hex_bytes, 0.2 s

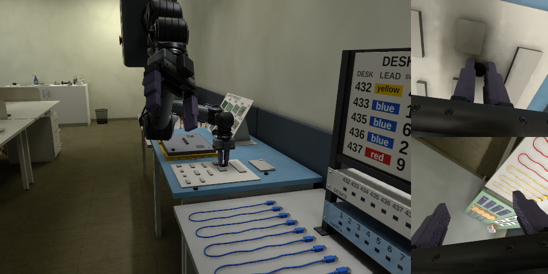R -60 101 563, 8 74 -67, 61 49 62, 94. L 88 469 1330, 0 100 1, 96 0 28, 17. Base. Camera 490, 0 25 97, 100 -1 0

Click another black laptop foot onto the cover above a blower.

8008008008008008000008018047E8800800800DB0800800800
